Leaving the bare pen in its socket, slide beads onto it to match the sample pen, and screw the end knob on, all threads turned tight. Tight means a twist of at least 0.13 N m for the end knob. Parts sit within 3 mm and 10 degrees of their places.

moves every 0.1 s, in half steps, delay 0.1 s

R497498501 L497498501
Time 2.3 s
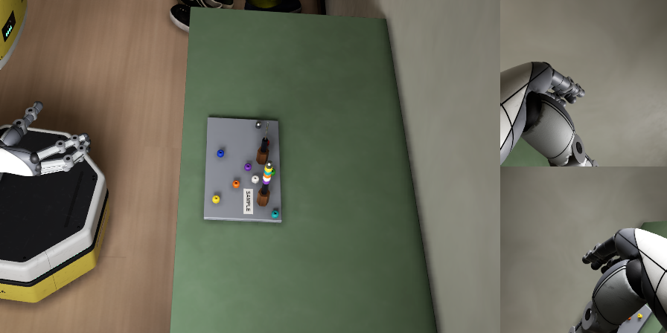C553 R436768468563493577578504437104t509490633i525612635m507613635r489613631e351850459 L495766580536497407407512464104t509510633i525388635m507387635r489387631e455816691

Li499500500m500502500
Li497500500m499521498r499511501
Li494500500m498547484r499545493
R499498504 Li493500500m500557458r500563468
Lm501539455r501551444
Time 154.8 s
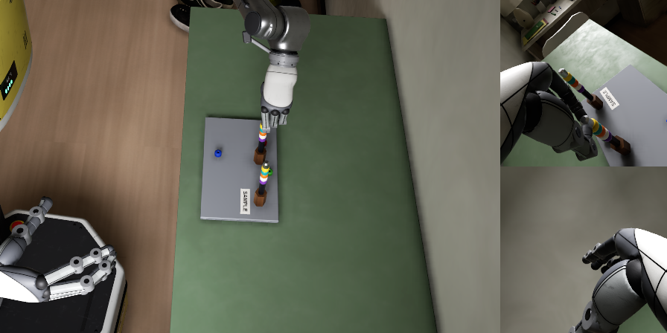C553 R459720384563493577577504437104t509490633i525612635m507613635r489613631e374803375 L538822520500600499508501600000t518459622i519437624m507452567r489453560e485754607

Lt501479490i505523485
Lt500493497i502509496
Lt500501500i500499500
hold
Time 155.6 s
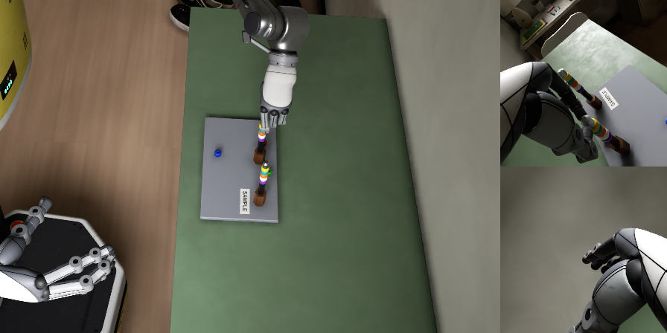C553 R459720384563493577577504437104t509490633i525612635m507613635r489613631e374803375 L538822520500600500508500600003t518462622i518434624m507452567r489453560e485754607

Lt499508500m500501506r500501506
Lt499505500i499497499m500500506r500501506
Lm500500507r500501506
Li500501500m500500506r500502505
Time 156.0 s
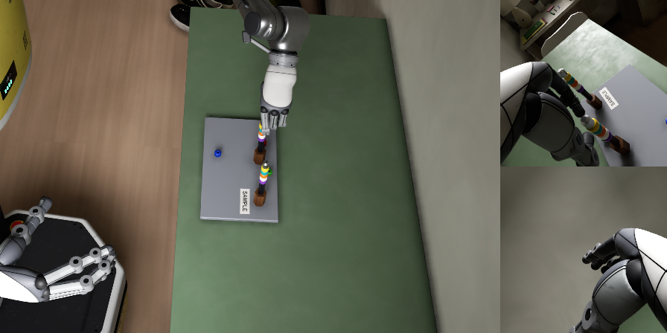C553 R459720384563493577577504437104t509490633i525612635m507613635r489613631e374803375 L538822520500600500508500600012t516469622i518428623m507453575r489455567e485754607

Lm500500505
Lr500501502
hold
hold
L493500502
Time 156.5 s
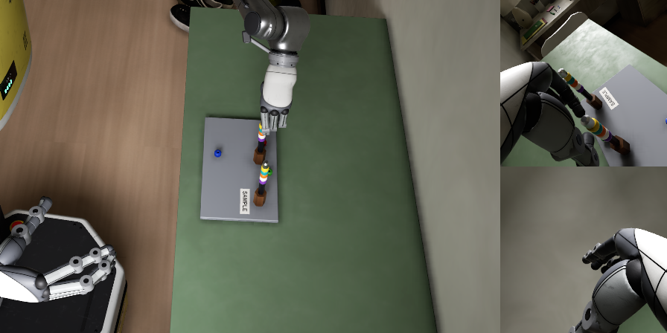C553 R459720384563493577577504437104t509490633i525612635m507613635r489613631e374803375 L538822520500600500508500600012t516469622i518429623m507453580r489457571e485754607

L489500502500494500500
L491502503501460498500
L494500504501426498500
L495498503499408497500
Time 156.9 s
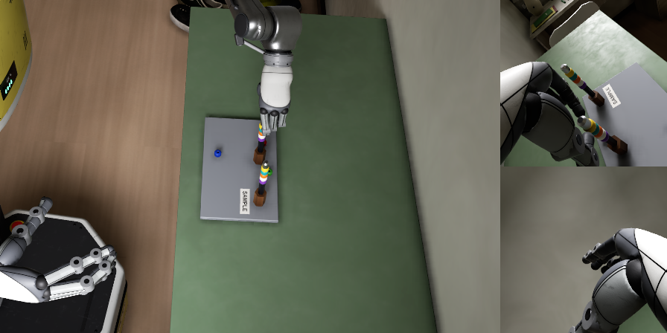C553 R459720384563493577577504437104t509490633i525612635m507613635r489613631e374803375 L537822520500600501481499598012t516469622i518429623m507453580r489457571e481754612

L494498500496404499500
L496498499497402497500
L498498499499400497500
L498498499501398498500
